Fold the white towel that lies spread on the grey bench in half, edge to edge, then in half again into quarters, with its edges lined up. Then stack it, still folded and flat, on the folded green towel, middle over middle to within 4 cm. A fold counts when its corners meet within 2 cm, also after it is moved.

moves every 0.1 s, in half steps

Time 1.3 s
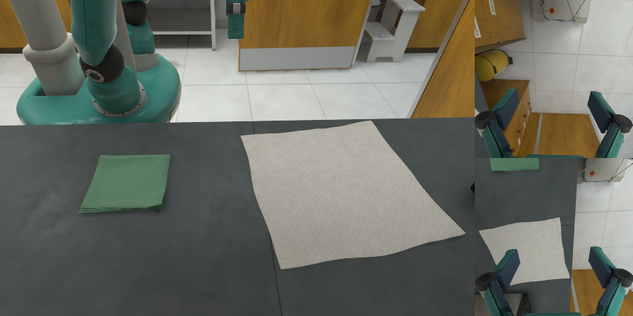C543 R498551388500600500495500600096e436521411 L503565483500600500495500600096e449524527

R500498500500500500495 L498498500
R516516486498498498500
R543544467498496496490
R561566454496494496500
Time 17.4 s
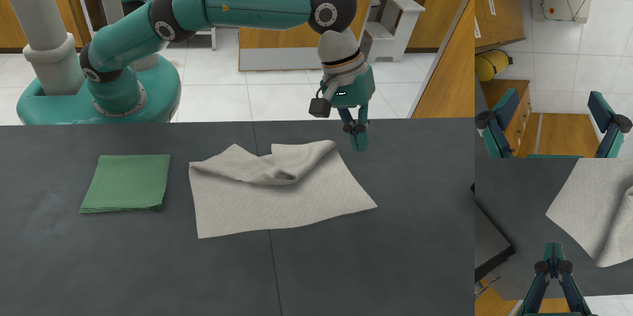C543 R557591355540589476429546553000e471552401 L503565483500600500495500600096e449524527

R537578453486492492500
R521554473492494496500
R506518490
hold
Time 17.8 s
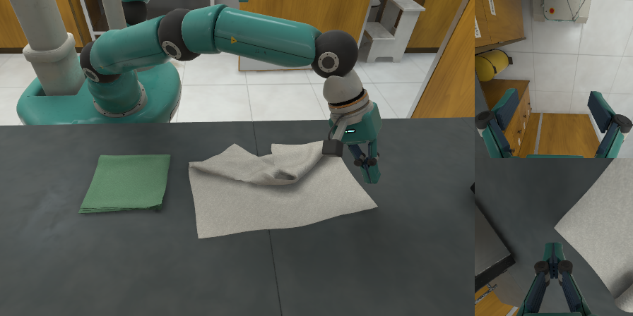C543 R562602349544585472429552547000e473559399 L503565483500600500495500600096e449524527

hold
R475486521508504508510
R451472545518508518515
R439464554521510523500 L498496502
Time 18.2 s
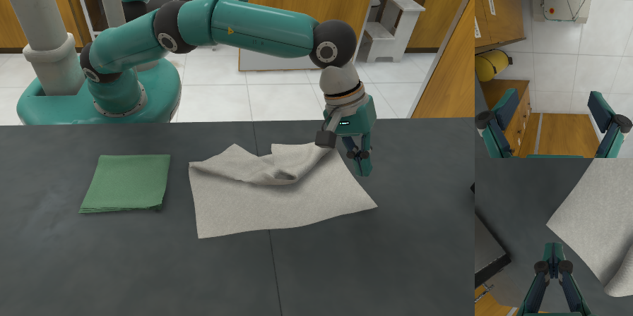C543 R557599353538589476427545552002e471555400 L503565483500600500495500600096e449524527

R436472556521510525520
R434486558519512525500
R430496564519512525504
R428506564517512520500
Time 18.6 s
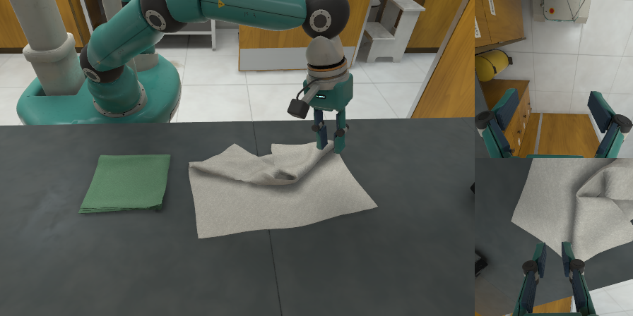C543 R543596366520597487426524563026e466545402 L503565483500600500495500600096e449524527

R430514560516512518503
R434520558514512518500
R438522556512512518503
R441522554510512516500
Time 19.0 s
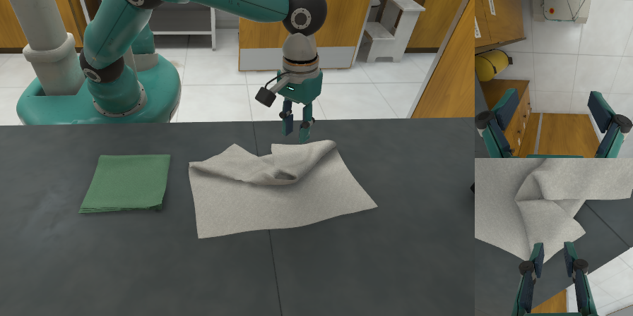C543 R529600378507600496430508571032e457536404 L503565483500600500495500600096e449524527

R445520549510510514500
R465512529508506510500
R488502510
hold
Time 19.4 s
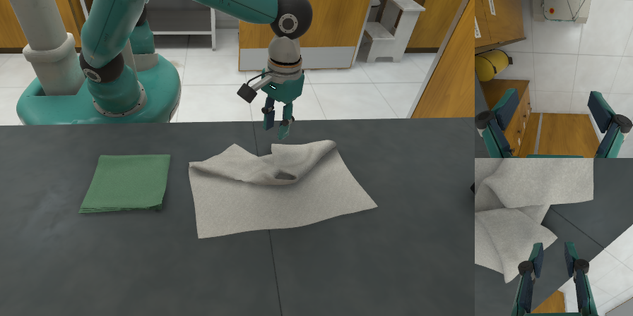C543 R522604385500600500434500575032e454533405 L503565483500600500495500600096e449524527

hold
R498526500500502500497
R500552500
R500548500500502500500
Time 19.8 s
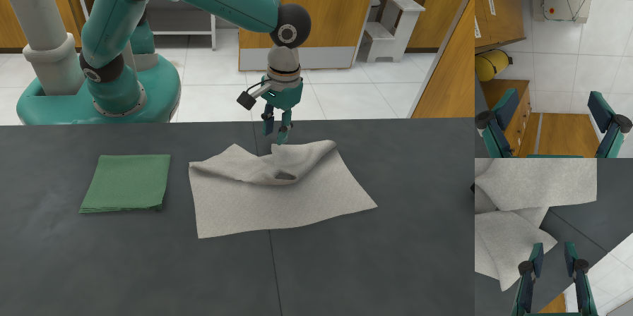C543 R522609385500600500434500575029e455534404 L503565483500600500495500600096e449524527

R500526500
R498512500
R498506500500500500491
R500504498500500500500
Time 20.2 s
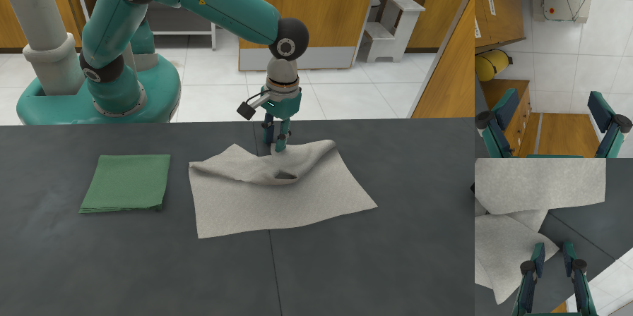C543 R522613385500600500435500576024e455535404 L503565483500600500495500600096e449524527

R502504498500500500486
R502504496
R504504494500500500493
R506504492500500502495
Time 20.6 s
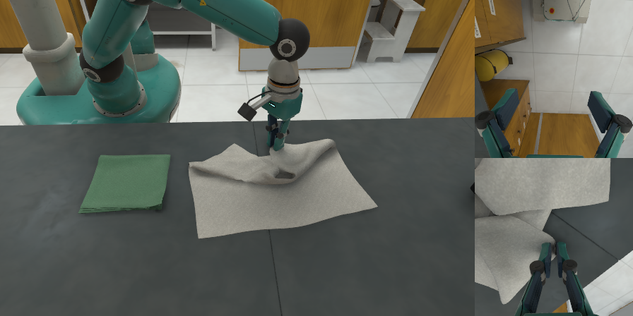C543 R523613384501600500435501576006e456536404 L503565483500600500495500600096e449524527

R506504492
R504502492
R504502492
hold
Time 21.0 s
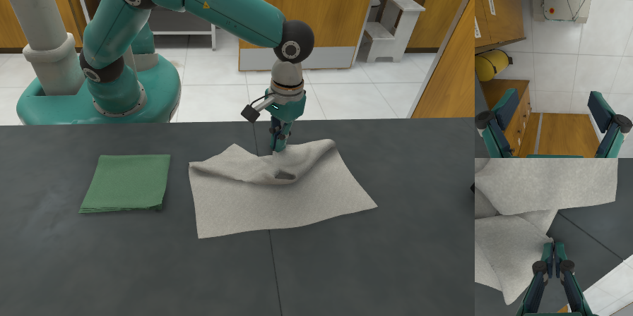C543 R524613383500600500435500576002e457537403 L503565483500600500495500600096e449524527

R502500498
R506486494
R510468490
R510456490
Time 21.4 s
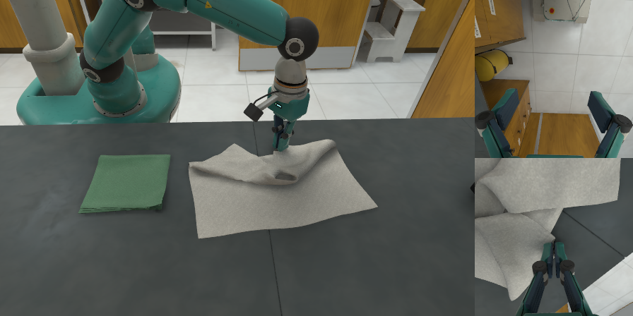C543 R525611381500600500435500576002e458538403 L503565483500600500495500600096e449524527

R512450488500498498500
R527436475498494496500
R543424463496490494500
R553426453490486486500
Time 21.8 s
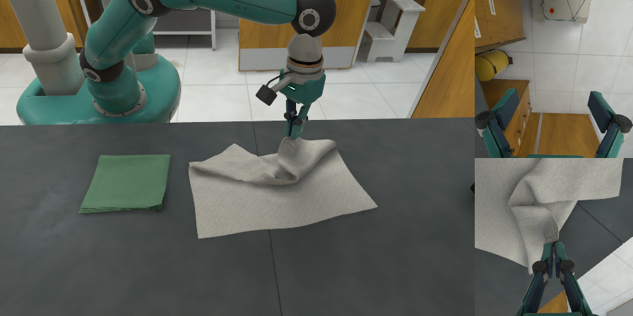C543 R531597376502600499432503573002e463542404 L503565483500600500495500600096e449524527

R559440448487486480500
R557456448483488476500
R557474448481488471500
R557484448479490469500
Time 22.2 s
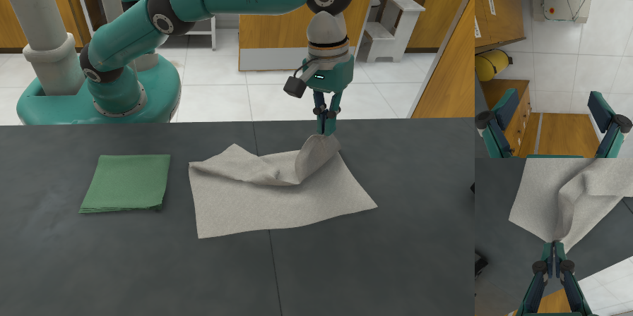C543 R544588365520597488427523565002e469549403 L503565483500600500495500600096e449524527

R557494446477490471500
R558514444477490473500
R556536441479488477500
R546562445482488486500
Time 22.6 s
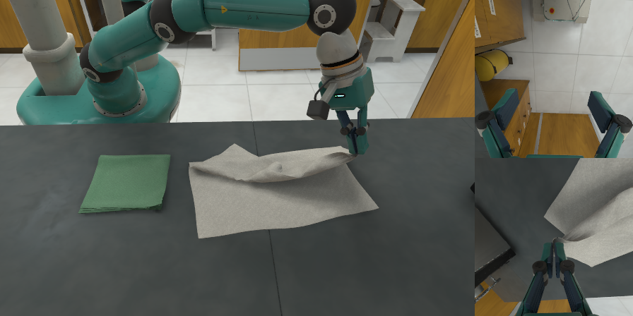C543 R555591354539589476429546554002e471553401 L503565483500600500495500600096e449524527

R535576455486490492500
R519552474
R506518492
hold
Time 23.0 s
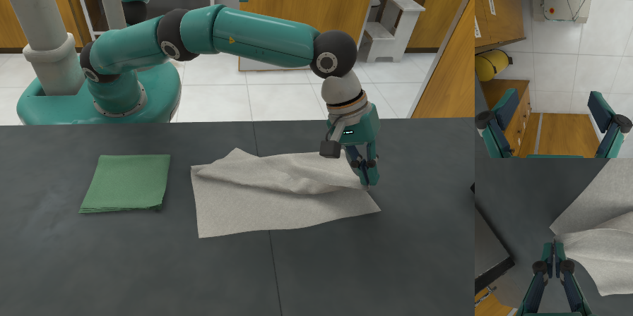C543 R560602348543586473428551548002e473559398 L503565483500600500495500600096e449524527

R498498500
hold
hold
R498496500
R500500498
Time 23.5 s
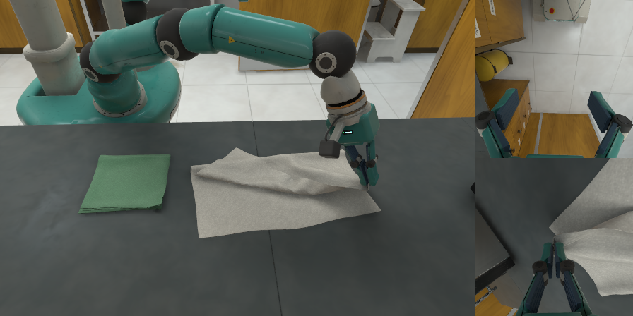C543 R560602348543586472428551548002e473559398 L503565483500600500495500600096e449524527

R504514492498500498500
R510532486496500496500
R512540482496498494500
R514536482498498494512
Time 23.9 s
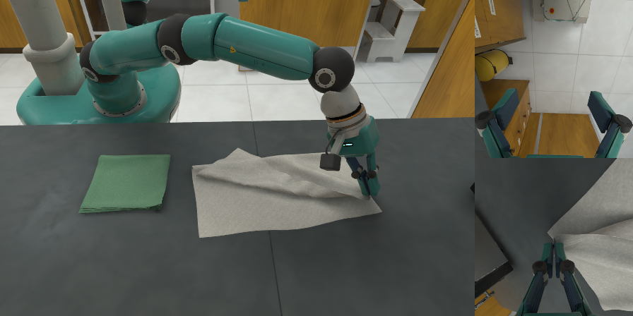C543 R562608345545584471430554546002e473561397 L503565483500600500495500600096e449524527

R508518488498500496500
R506500494498502496500
R510492492494500492500
R518494486492500490500
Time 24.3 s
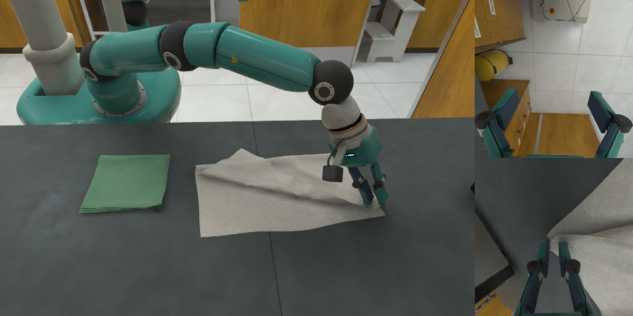C543 R565610343549582469432558545014e474563396 L503565483500600500495500600096e449524527

R518492486492500490500
R516488488494500490500
R516490490494500490500
R516498488494500490500
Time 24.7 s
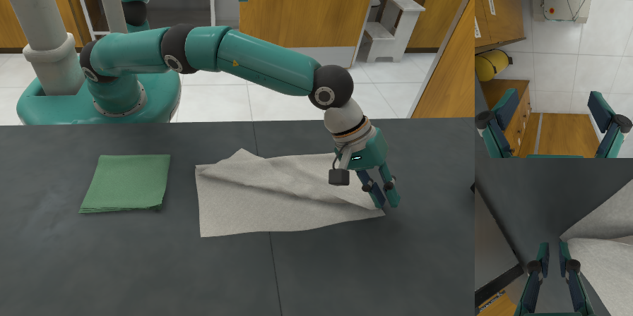C543 R569609340554576465436565542014e474565396 L503565483500600500495500600096e449524527

R516508490494500490500
R510502492496500492508
R488464504502504498500
R463426519510510502510
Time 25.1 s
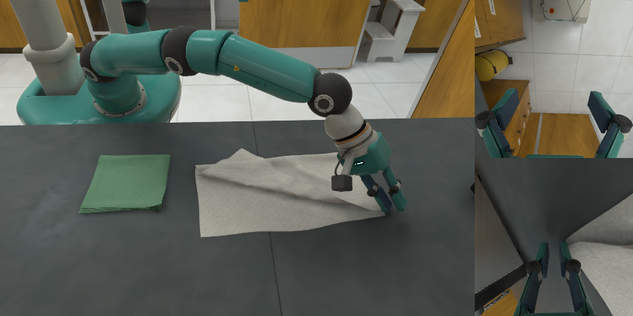C543 R570608339557573463440568542019e474564396 L504565483500600500495500600096e449524527

R441428534520514509500
R429456542528518515500
R425482542530522517500
R425492542528522519500
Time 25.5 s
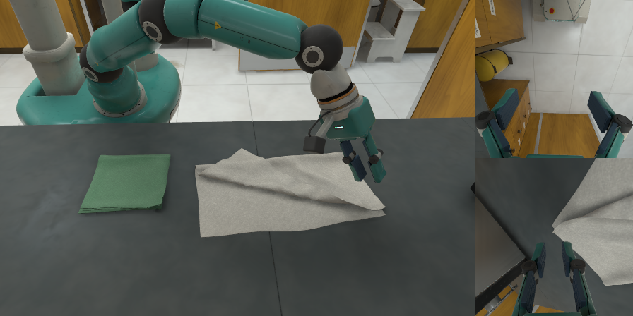C543 R556598347547583470442555560024e465549398 L503565483500600500495500600096e449524527

R425494544528522519500
R425498544528522519503
R425502542525522521500
R425504542525524523500
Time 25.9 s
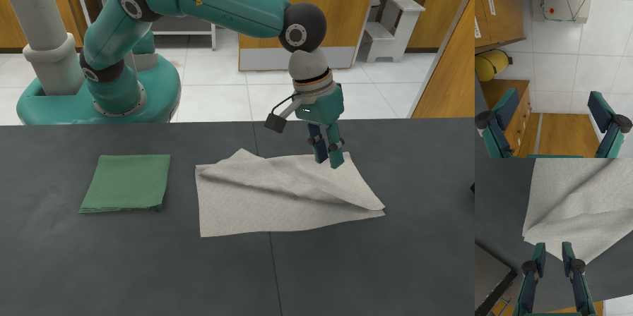C543 R540597356531593480447534578024e458540400 L503565483500600500495500600096e449524527

R425504544523524523500
R423504544521526523500
R421506546521526523500
R419508548519528523500
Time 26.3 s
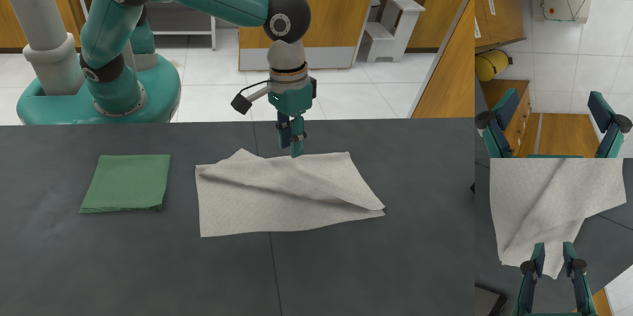C543 R524598366513599491459514590027e452534401 L503565483500600500495500600096e449524527

R413510550517530520500
R411510552514530516500
R411510550510528510500
R421512546506526506500
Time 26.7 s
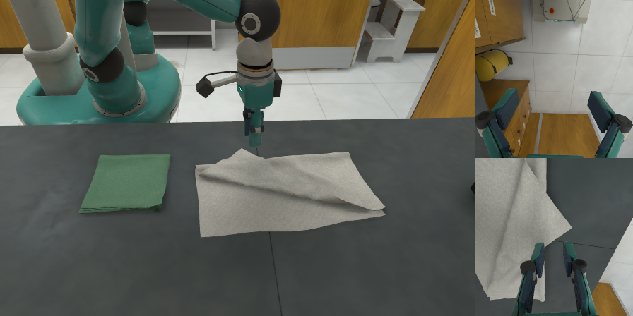C543 R506601376502600499479501598027e440526404 L503565483500600500495500600096e449524527

R449508529502516504500
hold
hold
hold
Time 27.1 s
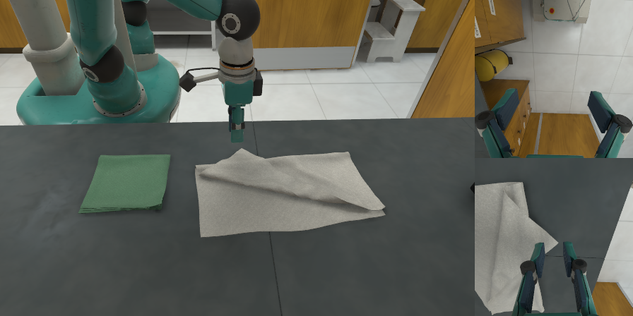C543 R500602380500600500486500599027e435524405 L503565483500600500495500600096e449524527

R512532500500502500500
R522562503
R518556502
R506528500
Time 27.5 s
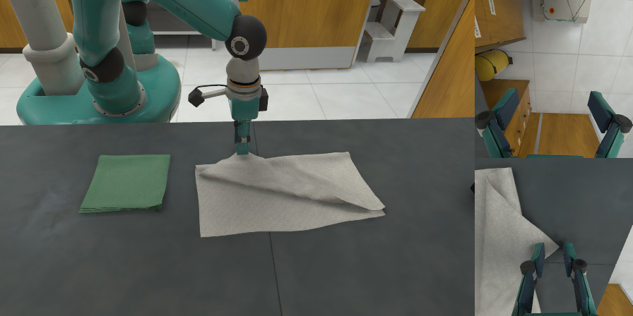C543 R503612380499600500487500599027e440527403 L504565483500600500495500600096e449524527

R498510500
R498506500500500500492
hold
R500504498502500500483
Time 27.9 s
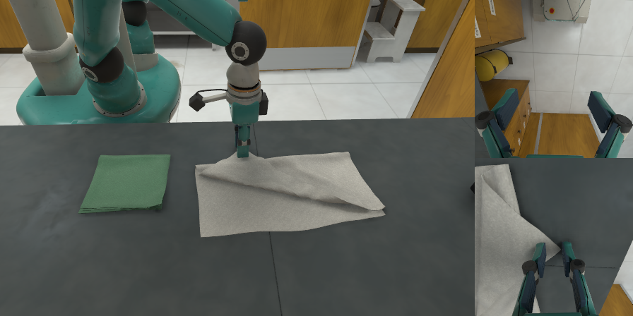C543 R503613380500600499487501599020e441527403 L503565483500600500495500600096e449524527

R500504496
R500504492500500500493
R500504490500500500495
R500502490
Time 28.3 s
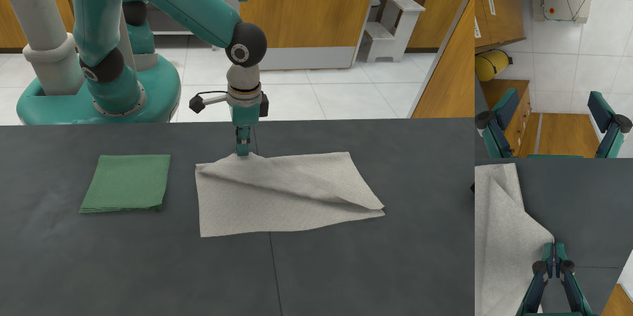C543 R503613378500600500487501599002e441528403 L503565483500600500495500600096e449524527

R500502490
R500502492
hold
R498500496
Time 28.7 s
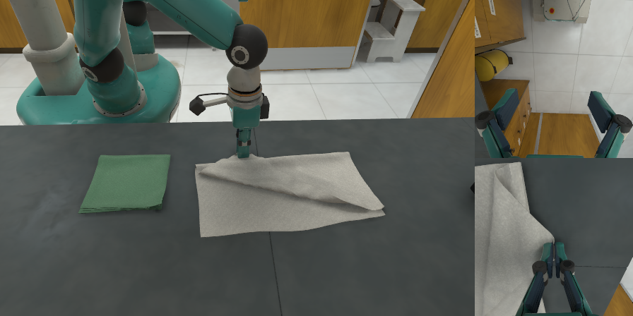C543 R503613377500600500487500599002e441528402 L503565483500600500495500600096e449524527

R496484492
R494466486
R494456484
R494450482500502500500
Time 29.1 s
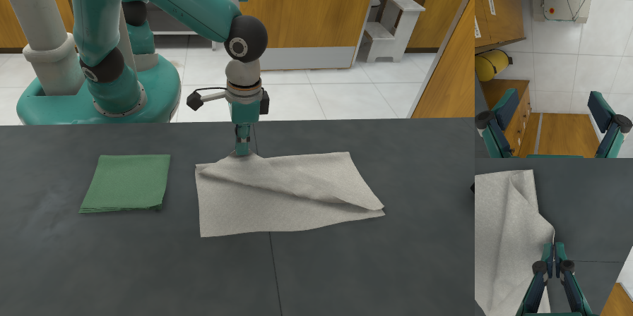C543 R503608374500600500487500599002e440527402 L503565483500600500495500600096e449524527

R499430474500512502500
R501410464500524502500
R501404456500530500500
R497410448500534500500
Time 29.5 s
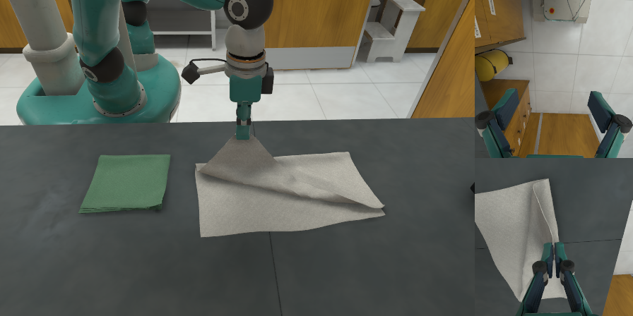C543 R503591367500600500502500600002e440527402 L503565483500600500495500600096e449524527

R490434434500536500500
R482464421500538500500
R476498411500538500500
R471526407500536500500
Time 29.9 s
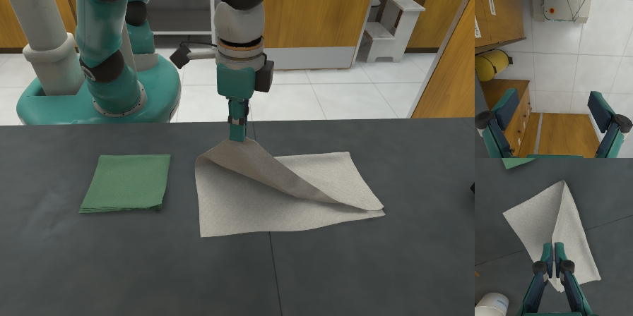C543 R499582351500600500529500596002e444534396 L503565483500600500495500600096e449524527

R468548411500536500500
R468562421500536500500
R470578439498534500500
R471582457498530500500
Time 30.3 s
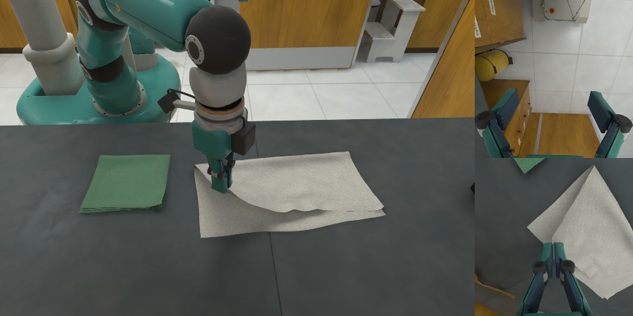C543 R493596334500600501553499585002e445542387 L503565483500600500495500600096e449524527

R483552480498518500500
hold
R500496500
R500496500500500500500
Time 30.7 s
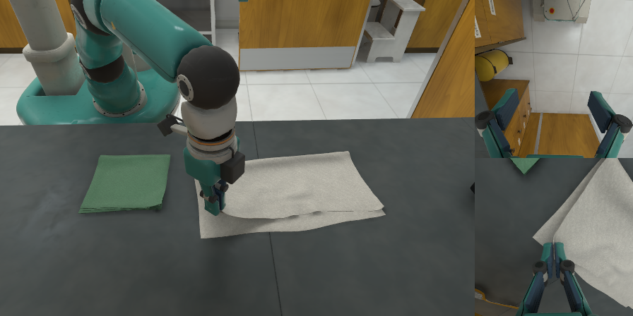C543 R491603331500600500560500580002e444542386 L503565483500600500495500600096e449524527

hold
hold
R503468526
R509440548
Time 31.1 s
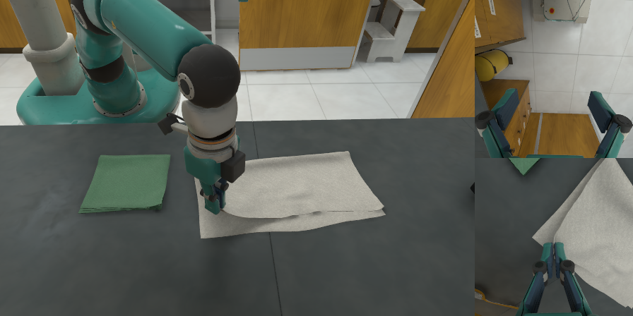C543 R491601333500600500560500580002e443541387 L503565483500600500495500600096e449524527

R511424554
R511428542
R510436508
R507452476
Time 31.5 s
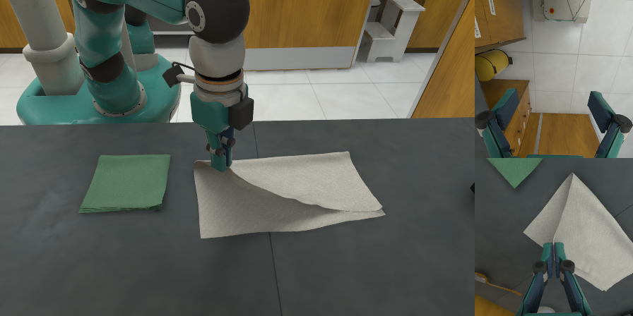C543 R493586341500600500560500580002e443536392 L503565483500600500495500600096e449524527

R499494458
R491534454
R485556456
R483562462
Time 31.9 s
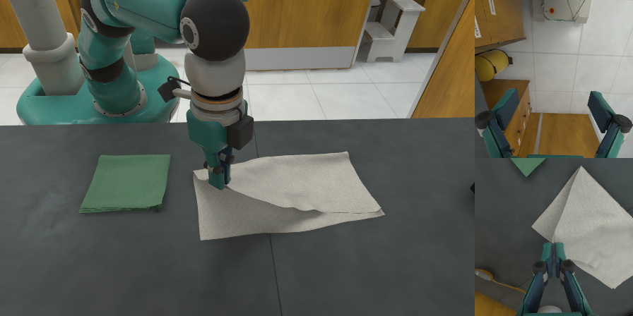C543 R492590332500600500560500580002e447544386 L503565483500600500495500600096e449524527

R483568470
R483564478
R488540488
hold
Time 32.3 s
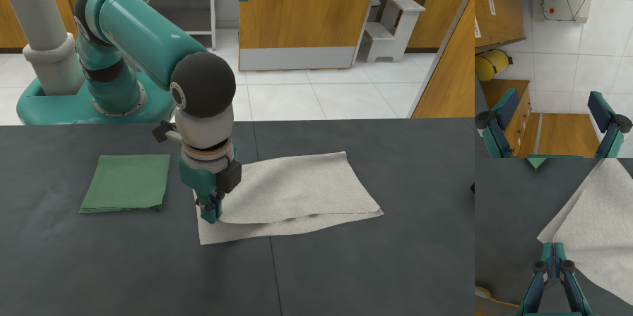C543 R489603327500600500560500580002e445546383 L503565483500600500495500600096e449524527

hold
hold
hold
R494514494500496500500
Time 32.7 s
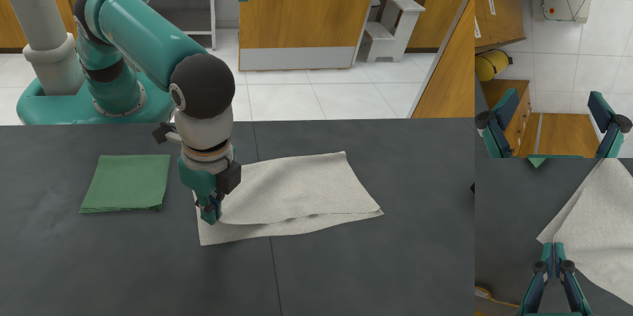C543 R489603327500600500559500580002e445546384 L503565483500600500495500600096e449524527

R490532488500494500500
R488542484500492500500
R488538486500492500512
R490522492
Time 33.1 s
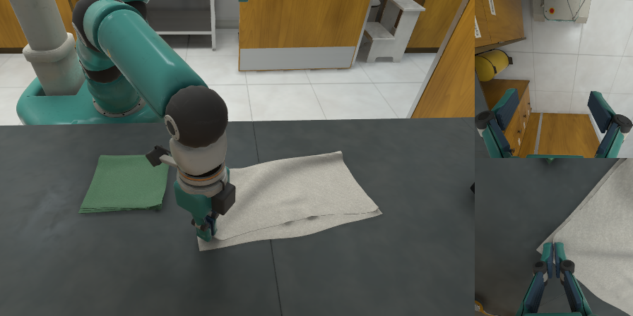C543 R487612324500600500555500584002e444548381 L503565483500600500495500600096e449524527

R494506492
R490500486
R485498480
R485492480
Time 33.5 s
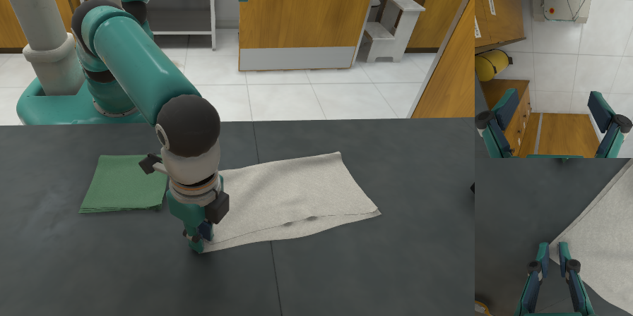C543 R485612321500600500555500584014e444550380 L503565483500600500495500600096e449524527

R488488484
R490492486
R492502488
R494508490
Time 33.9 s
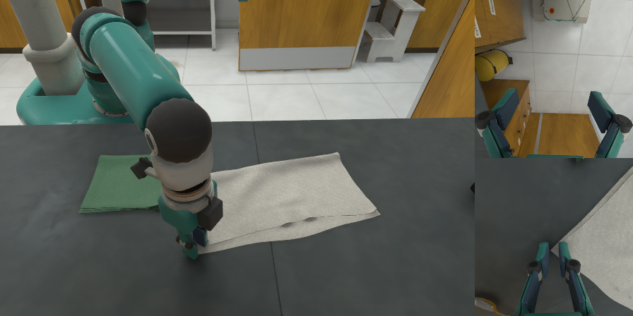C543 R483612318500600500555500584014e444552378 L503565483500600500495500600096e449524527

R496506494500500500513
R504480506
R512454518502500498528
R517440524
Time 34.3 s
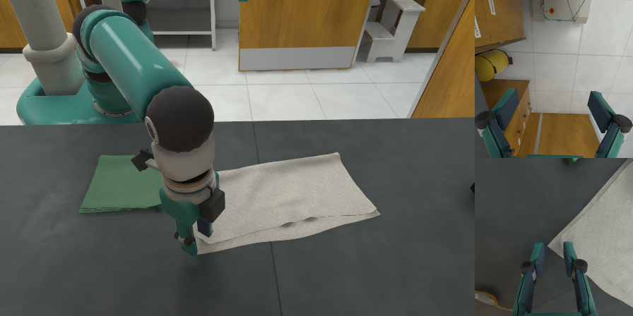C543 R484607320501600501555499584035e444552379 L503565483500600500495500600096e449524527

R517444524504500498500
R510466514
R502488506
hold
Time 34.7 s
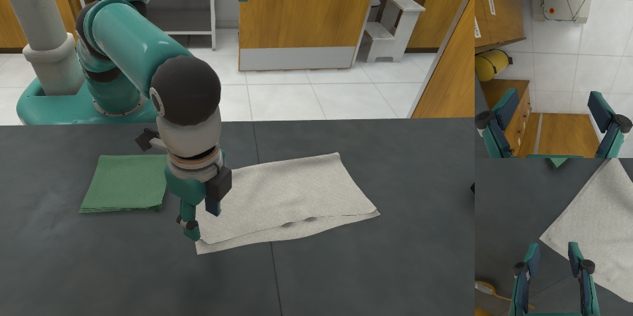C543 R486601322501600502555497584042e445551380 L503565483500600500495500600096e449524527

hold
R496516492500498500496
R492536484500496500493
R490546482500494500500
